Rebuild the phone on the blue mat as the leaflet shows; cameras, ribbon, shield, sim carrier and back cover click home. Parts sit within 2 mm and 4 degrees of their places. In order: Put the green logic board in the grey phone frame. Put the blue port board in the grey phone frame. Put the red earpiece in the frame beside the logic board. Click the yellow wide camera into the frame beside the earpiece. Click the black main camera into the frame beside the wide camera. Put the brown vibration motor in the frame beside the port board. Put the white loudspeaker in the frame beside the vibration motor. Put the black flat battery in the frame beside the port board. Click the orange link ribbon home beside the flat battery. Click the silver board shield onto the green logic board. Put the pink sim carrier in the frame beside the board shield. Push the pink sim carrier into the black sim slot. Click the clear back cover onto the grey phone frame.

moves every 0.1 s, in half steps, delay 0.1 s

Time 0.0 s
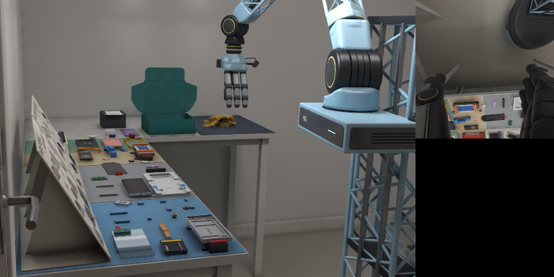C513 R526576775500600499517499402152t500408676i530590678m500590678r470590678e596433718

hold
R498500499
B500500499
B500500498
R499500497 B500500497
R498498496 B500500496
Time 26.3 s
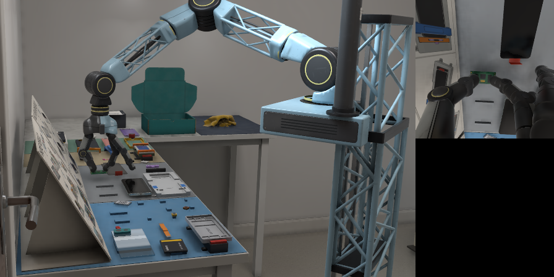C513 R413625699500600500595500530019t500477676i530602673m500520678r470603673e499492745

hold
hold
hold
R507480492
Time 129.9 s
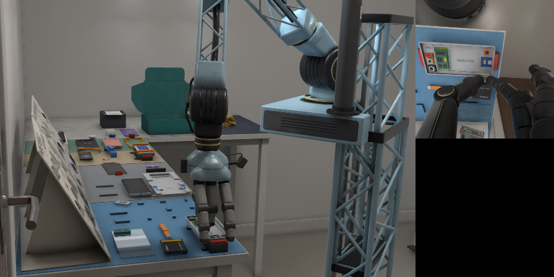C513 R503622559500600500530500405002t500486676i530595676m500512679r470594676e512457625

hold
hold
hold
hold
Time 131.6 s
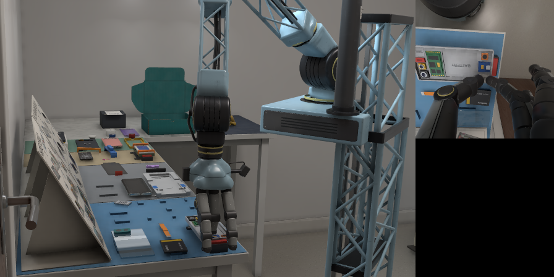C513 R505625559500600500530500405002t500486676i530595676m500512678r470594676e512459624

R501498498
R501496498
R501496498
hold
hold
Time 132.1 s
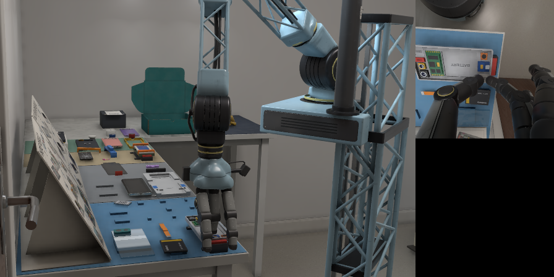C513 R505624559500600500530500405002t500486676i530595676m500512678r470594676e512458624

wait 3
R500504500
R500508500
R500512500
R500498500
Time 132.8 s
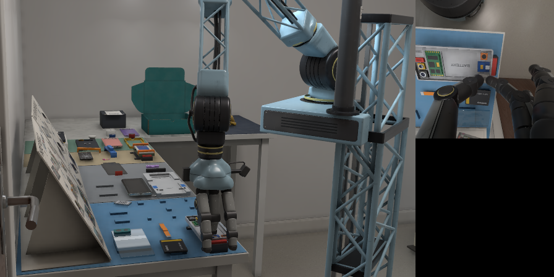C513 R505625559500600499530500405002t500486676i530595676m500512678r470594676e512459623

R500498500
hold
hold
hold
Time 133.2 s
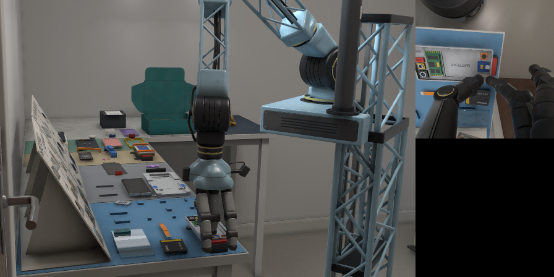C513 R505625559500600500530500405002t500486676i530595676m500512678r470594676e512459624

hold
Rt500510496i500501499r500501500
Rt500506497i500510495m500491496r500511495
Rt500499499i500517491m500500499r500520489
Rt500495500i500522487m500505500r500521487
Rt500495500i500517488m500506500r500516489
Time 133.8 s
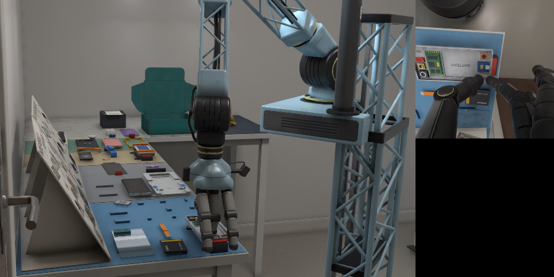C513 R505625559500600499530500405004t500485676i530611668m500513678r470612667e512459623

Ri500512491r500512490
Rr500508493
Rm500501500
R500496500i500505496
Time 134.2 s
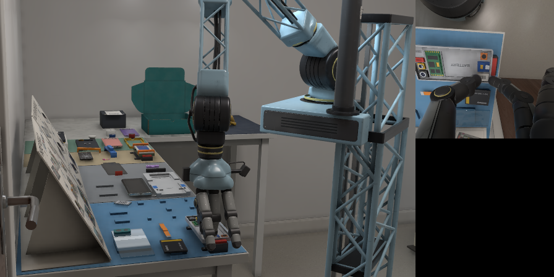C513 R505625559500600499530500405013t500481676i530620661m500518678r470623658e512459623

R502492501i500505496m500499500
R502484501i500503497
R502476501
R499470502i500502498
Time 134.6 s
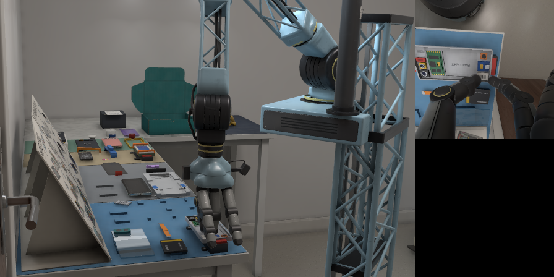C513 R505623559500600499530499405013t500481676i530623659m500517678r470625657e513457625

R499470502
R500476500
hold
R500496500
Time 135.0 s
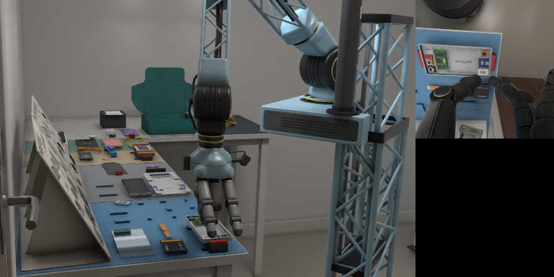C513 R505617559500600499530499405012t500481676i530623659m500517678r470625657e514454627

hold
hold
R493500517m500501500
R484500532t500496500m500504500
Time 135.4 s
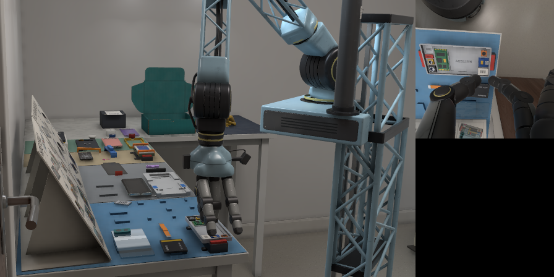C513 R505617559500600499530499405012t500481676i530623659m500517678r470625657e514454628

R472500553t500493500m500508500
R467498562502500501500t500490500m500510500
R461500567t500488500m500511500
R463500568t500488500m500511500
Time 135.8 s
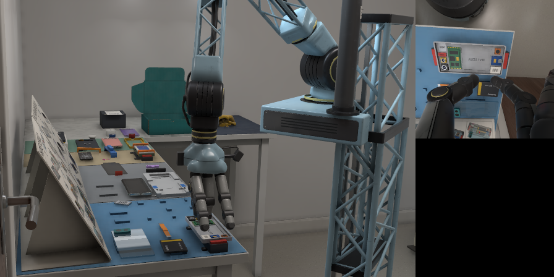C513 R498617571499600500530500405032t500472676i530623658m500527678r470625657e512452635

R467500562t500489500m500510500
R473498551
R479498536
R485500526
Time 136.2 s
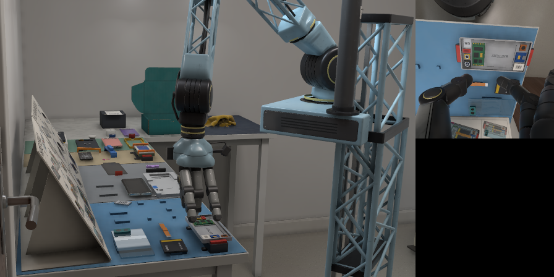C513 R493617581500600500530500405051t500462676i530623658m500536678r470625657e510451643

R492500514
hold
hold
hold
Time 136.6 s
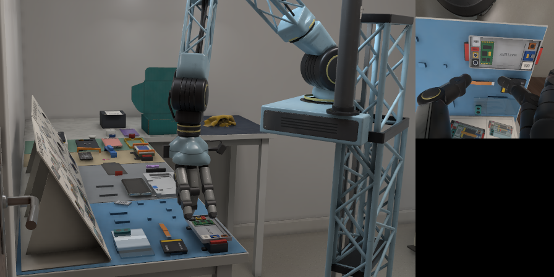C513 R491617583500600500530500405052t500461676i530623658m500537678r470625657e509450644

R496506484
R491512464500502500500
R486520441500504500500
R484520428500504500500
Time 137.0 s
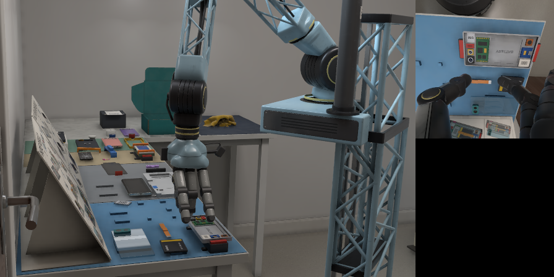C513 R489619577500600500529500404052t500461676i530623658m500537678r470625657e508454640

R482516420500506500500
R483512418500506500500
R484514428500506500500
R486518444
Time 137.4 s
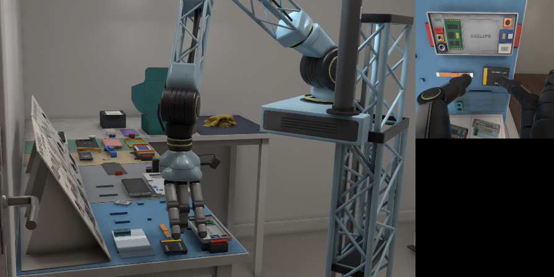C513 R486622561500600501525501403052t500461676i530623658m500537678r470625657e505462631

R492520463497502501500
R495520481
R498512492
hold
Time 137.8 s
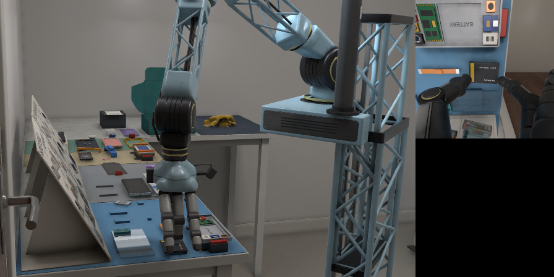C513 R484626556500600500524500403052t500461676i530623658m500537678r470625657e503467627

hold
hold
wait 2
R503502502
R507506504
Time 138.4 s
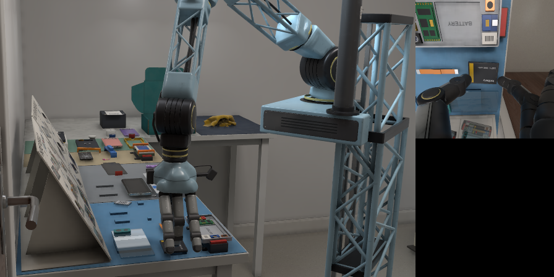C513 R485626556500600500524500403052t500461676i530623658m500537678r470625657e504467627

R507510504
R503510502
R500512500
R500512500
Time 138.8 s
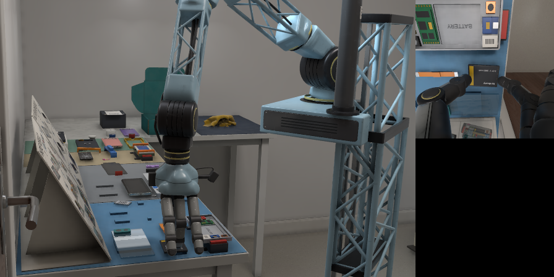C513 R486628556500600500524500403052t500461676i530623658m500537678r470625657e504468626

R499512502
R499512502
R500512500
R500500500
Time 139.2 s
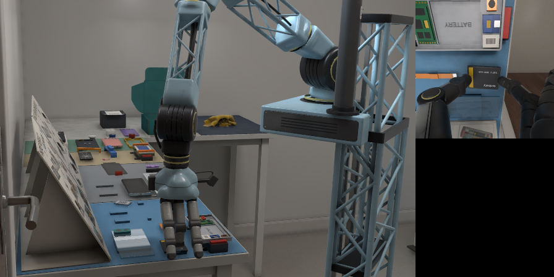C513 R485631556500600500524500403052t500461676i530623658m500537678r470625657e503469625

R502498501
hold
hold
R500500500
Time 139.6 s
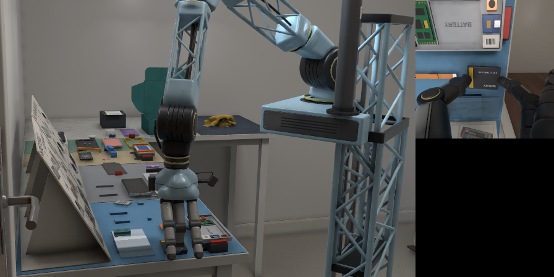C513 R485630556500600500524500403052t500461676i530623658m500537678r470625657e503469625

hold
Rt500501500i500502498
Rt500504500m500496500
Rt500505500m500495500
Rt500505500i500502498
Rt500505500m500495500
Rt500505500m500495500
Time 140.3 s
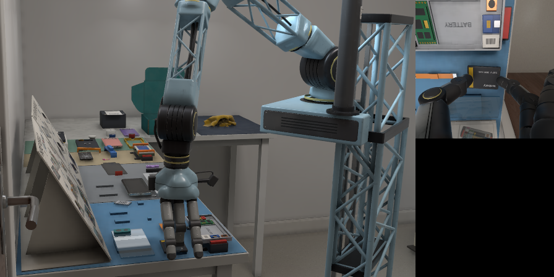C513 R485630556500600500524500403045t500465676i530622659m500534678r470625657e503469625

Rt500505500m500499500
Rt500502499m500497499
Rt500505498i500501499m500491498r500496503
Rt500509497i500497503m500485496r500493506
Rt500510498i500493506m500484496r500493506
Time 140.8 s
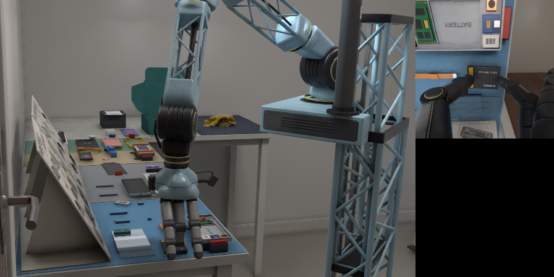C513 R485630556500600500524500403043t500466676i530620662m500533678r470620661e503469625

R502498501i500491507r500492506
R502492501i500492506r500492506
R500482500t500510497i500494504m500484496r500492506
R500472500i500495503r500492505
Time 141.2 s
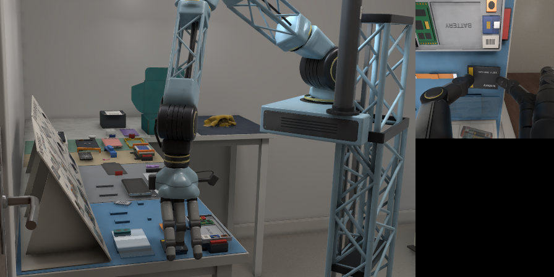C513 R486629556500600500524500403043t500466676i530611668m500533678r470612667e504468626

R500468500i500495503r500492505
R500470500i500494504r500492505
R500478500i500494504r500492505
hold
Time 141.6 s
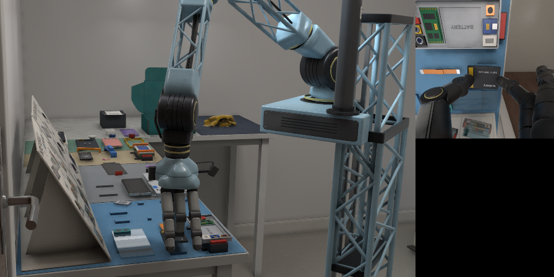C513 R485623556500600500524500403043t500466676i530604672m500533678r470602673e505464628

R502498501i500499500
hold
hold
R506478506i500497501
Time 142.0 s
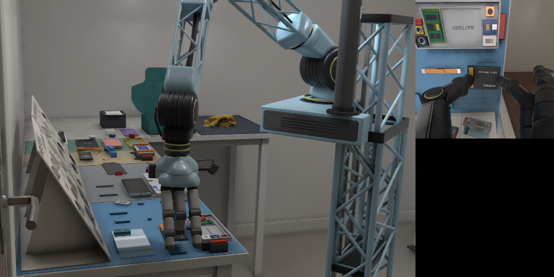C513 R485623556500600500524500403043t500466676i530603673m500533678r470599675e505464628

R516460512500498500500i500495502
R539448529500496500500
R558456547500496500500i500495502
R572478560500494500500
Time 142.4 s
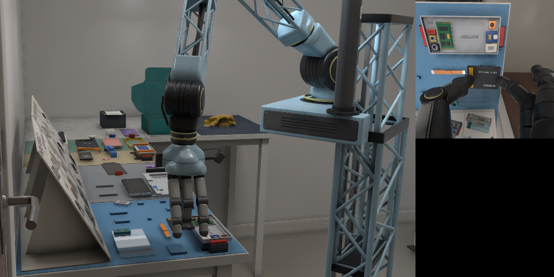C513 R492615562500600500526500403043t500466676i530597675m500533678r470599675e510455633

R575502562501494498500
R565526552501494498500
R548540537
R529540522
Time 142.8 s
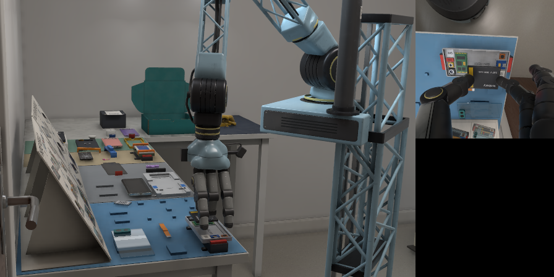C513 R506619573500600500530500404043t500466676i530595676m500533678r470599675e515450633

R515532511
R502518504
hold
hold
